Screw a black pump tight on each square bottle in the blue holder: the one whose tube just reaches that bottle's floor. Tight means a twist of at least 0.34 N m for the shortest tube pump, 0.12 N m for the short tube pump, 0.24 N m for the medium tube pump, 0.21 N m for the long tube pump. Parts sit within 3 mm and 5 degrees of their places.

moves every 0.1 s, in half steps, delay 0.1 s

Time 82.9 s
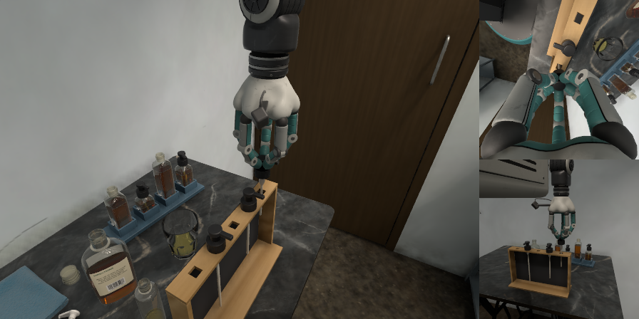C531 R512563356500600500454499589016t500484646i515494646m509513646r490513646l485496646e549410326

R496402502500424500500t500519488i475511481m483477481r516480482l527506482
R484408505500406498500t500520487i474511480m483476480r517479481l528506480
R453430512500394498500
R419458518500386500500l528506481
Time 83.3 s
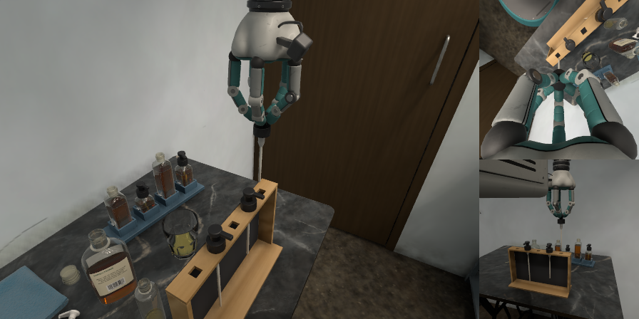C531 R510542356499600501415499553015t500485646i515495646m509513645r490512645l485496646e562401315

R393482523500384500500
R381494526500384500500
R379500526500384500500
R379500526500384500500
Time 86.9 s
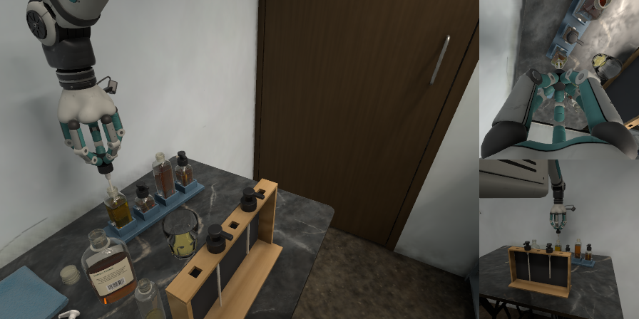C531 R428575374500600500548500412016t500485646i515495646m509513646r491513646l485496646e509464334

hold
Rt501514492m486480485
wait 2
R504510500
R504524500
R502536500
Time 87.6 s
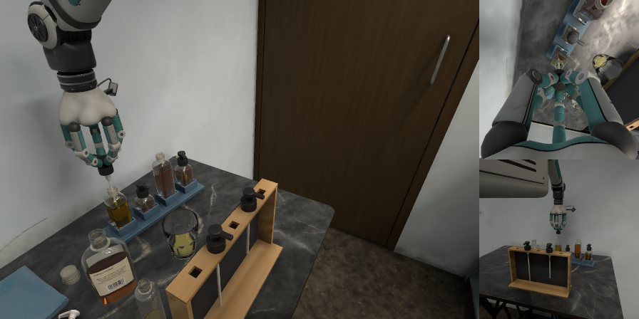C531 R428578374500600500548500412016t500485646i515495646m509513646r491513646l485496646e509466334

R502540500
R504538498
R504528500
R504520500
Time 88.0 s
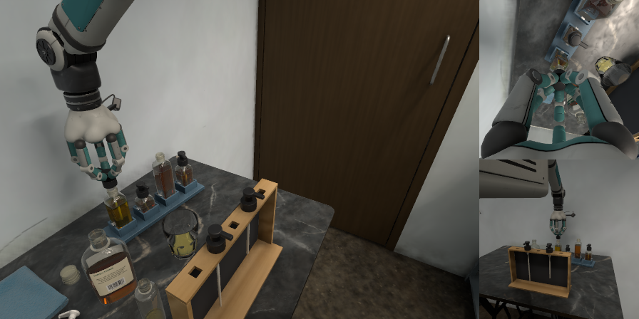C531 R428586374500600500548500412016t500485646i515495646m509513646r491513646l485496646e508473334

R504516500
R502512500
R502510500
hold
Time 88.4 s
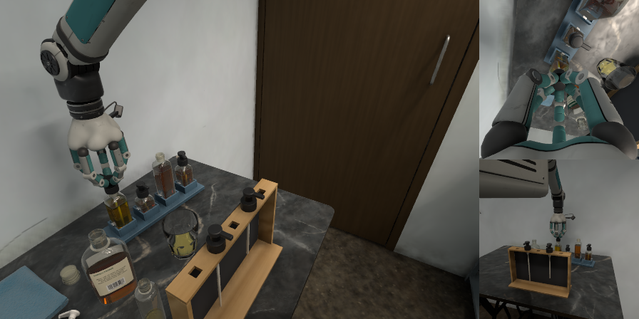C531 R428589374500600500548500412016t500485646i515495646m509513646r491513646l485496646e508475334

R504500500
Rt501514492m486480484r512488490
Rt501514492
R504500500500504500500t501515491i482510488m485479483r513487489l523504485
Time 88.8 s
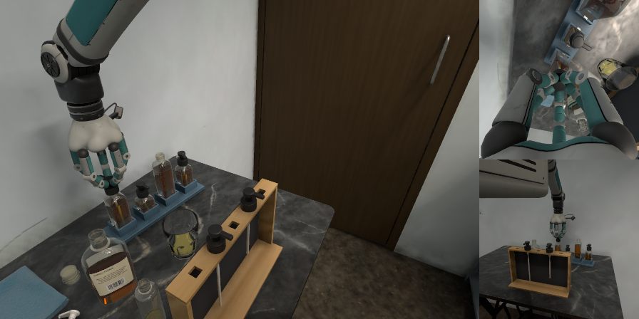C531 R428589374500600500548500412016t500484646i515495646m509513646r491513646l485496646e508476334

R504500500500520500500t501514491i483510489m486480484r512488490l522503486
R504500500500540500500t501513492i485509490m487481485r511490491l520503488
R504500500500560500500t501511494i487508492m488483487r510491493l518502490
R504498500500570500500t501510494i489508493m489484488r508493494l516501491
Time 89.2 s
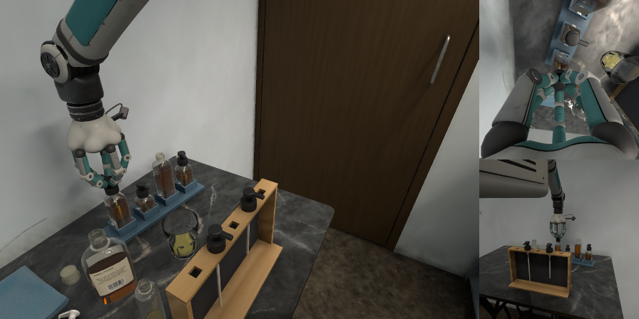C531 R428590374500600500529500404016t500484646i515495646m509513645r491513646l485496646e508476334

R506494498t501510495i490508494m489485489r508493495l515501492
R508490496500504500500t501509495r508494495l514501492
R506484498500488500500t501507496i493506495m491488491r506495496l512500494
R504484500500490500500t501506497i492505495m493490494r504496497l510500495
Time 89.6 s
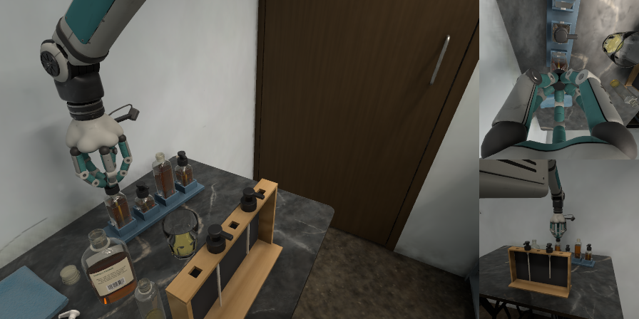C531 R429588373500600500509500400017t500484646i516496646m509513646r490514646l484496646e508474334

R500488502t501506497
R498498504t501506497l510500495
R500506502t501506497i492505496
R502508502500506502500
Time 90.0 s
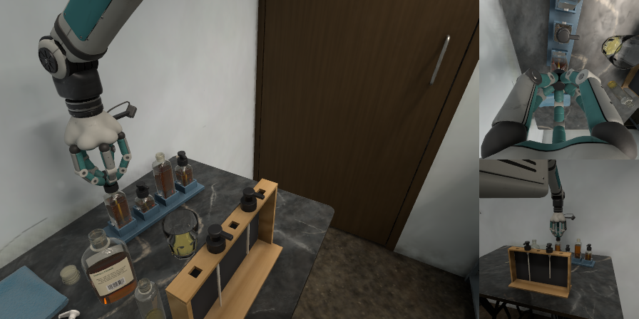C531 R428588374500600500511500401017t500484646i516496646m509514646r490514646l484495646e508474334

R502506500500520502500
R504502500500538500500
R504500500500560500500
R504500500500580500500
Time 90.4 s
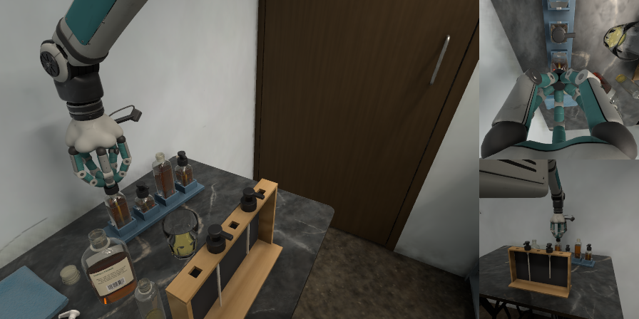C531 R428589374500600500483500401017t500484646i516495647m509514646r490514646l484496646e508476334

R504500500500594500500
R504500500500602500500t501507497i491505495m493489493r506495497l512501495
R504500500500606500500t501508496i490505494m492488492r507494496l513502493
R504500500498608500500t501508496
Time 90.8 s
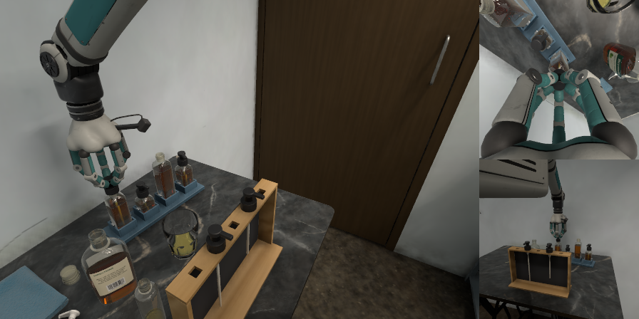C531 R428589374500600500421500438017t500484646i515495646m509513646r490514646l484496646e508476334

R504500500498608502500t501508496
R504500500500606500500t501508496i490506494l513501493
R504500500500606500500t501508495
R504500500500608500500
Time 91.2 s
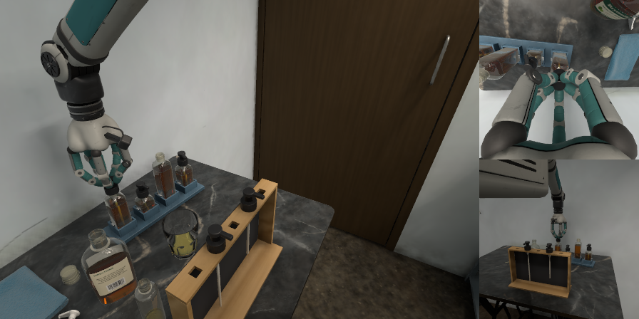C531 R428589374500600500401500513017t500484646i515495646m509513646r490514646l484496646e508476334

R504500500500608500500
R504500500500606500500t501508496i491506495
R504500500498606500500
R504500500498608500500
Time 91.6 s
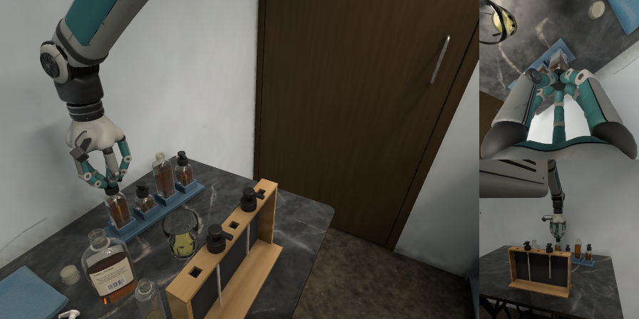C531 R428589374500600500432500573017t500484646i516495646m509513646r490514646l484496646e508476334

R504500500500608500500
R504500500500606500500
R504500500500606500500
R504500500500608500500
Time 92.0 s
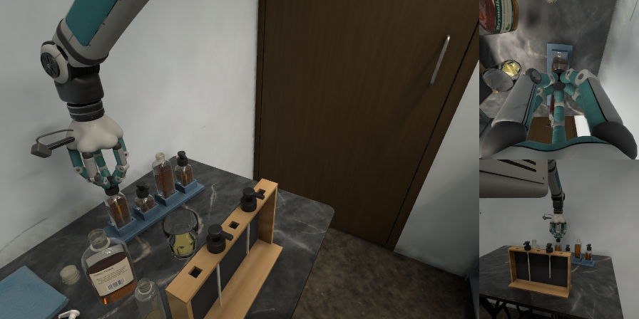C531 R428590374500600500505500600017t500484646i516495647m510513646r490513646l484496646e508476334

R504500500500608500500
R504500500500606500500
R504500500500598500500
R504500500500586500500
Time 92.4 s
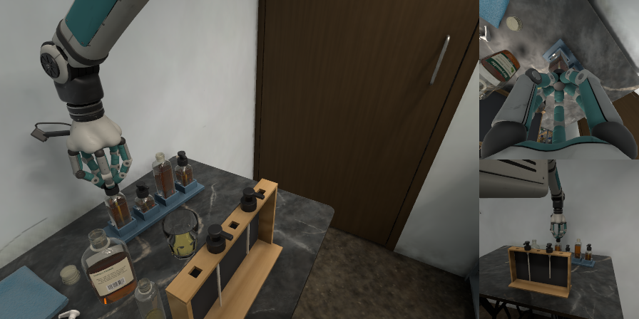C531 R428590374500600500580500560017t500484646i516495647m510513646r490513646l484496646e508476334

R504500500500566500500t501508496m490488491r506495496l513500493
R504500500500544500500t501506497i493505496m493491494r504496497l510500495
R504500500500522500500t500502499i498502499m498497498r501499499l504500499
R504500500500508500500t500499500i501500500m501500500r500501500l500501500
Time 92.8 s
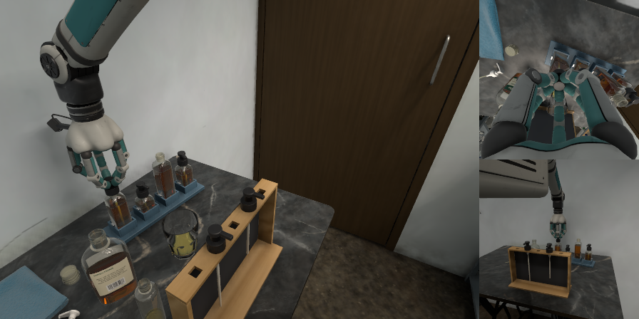C531 R428590374500600500596500529017t500483646i516495647m510513646r490514646l484496646e508476334

Rm501501500l499500500
Rt500499500i501500500r500501500
Ri501500500m500501500r499501500l499499500
Rt500497500i503500500m501502500r498503500l497499500
Rm502503500
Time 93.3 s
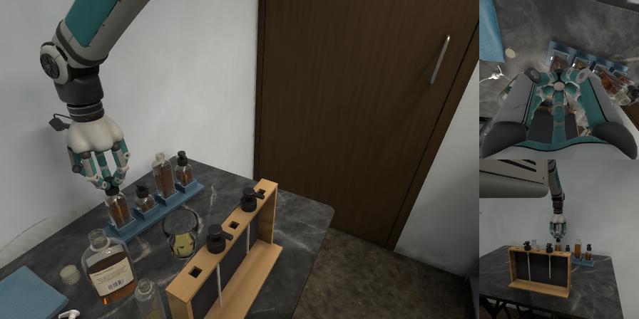C531 R428590374500600500596500528021t500482647i518494647m511514646r489515646l482496647e508476334

Rm501502500r499501500
Rm500501500
R502494500i501499500l500499500
R502482500500496502500m500500501r500501501l500499500
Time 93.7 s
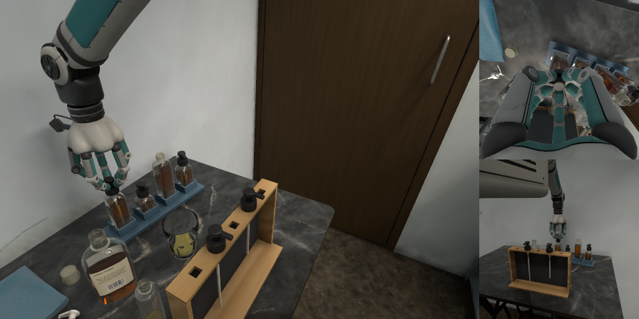C531 R428590374500600500596500528026t500479647i520494647m512517646r488517646l480495647e508476334

R502470502500492502500m501500501
R502468502500488500500
R504474500500482500500t500498500i501500500m501501500r499501500l498499500
R504484500500462500500t500496500i503499500m502503500r498502500l496498500
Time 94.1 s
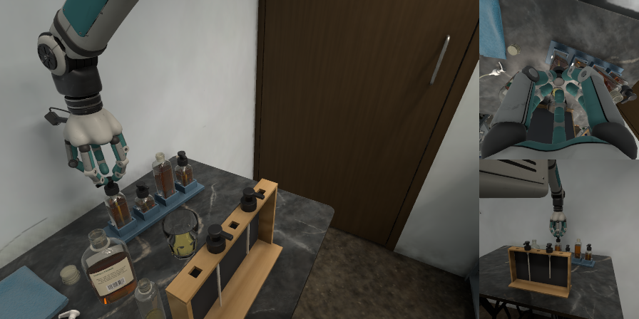C531 R428586374500600500594500533026t500479647i521493647m512517647r488518647l480494647e508472334

R502490500500436500500
R502494500500414500500
R504496500500402500500
R504496500500398500500
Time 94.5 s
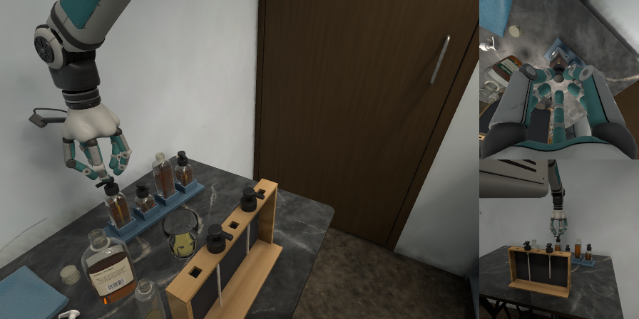C531 R428584374500600500571500570033t500475647i523492647m514519647r486519647l477493646e508471334

R504498500500396500500
R502498500500394500500
R502498500500394500500
R504498500500396500500
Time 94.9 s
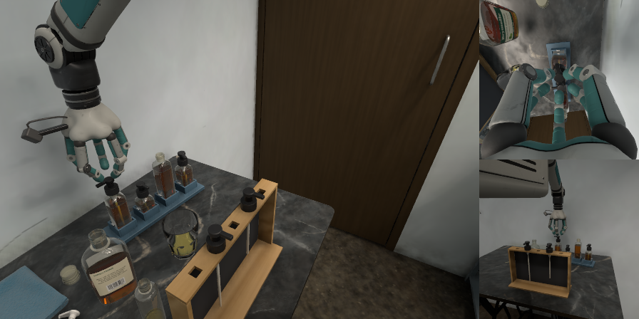C531 R428584374500600500502500600033t500475647i523492647m514520647r486520647l476492647e508471334

R504498500500396500500
R504496502500396500500
R504496502500396500500
R504498500500394500500
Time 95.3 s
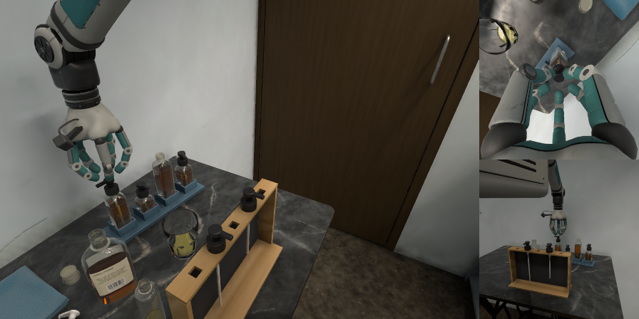C531 R428583374500600500431500573033t500475647i523492647m514520647r486520647l476492647e508471334

R502498500500394500500
R502498500500396500500
R504498500500396502500
R504498500500396502500
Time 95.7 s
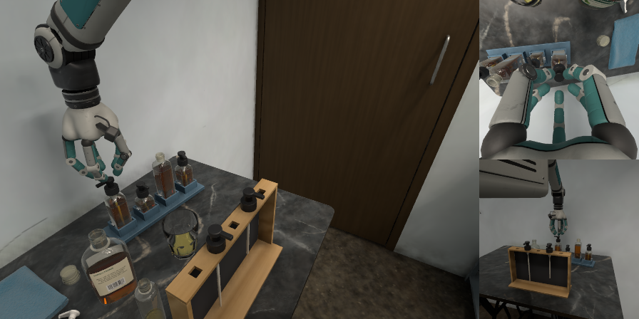C531 R428583374500600500400500503033t500475647i523492647m514520647r486520647l476492647e508471334

R504496500500394500500
R502496500502394500500
R502498500502396500500
R504498500500396500500
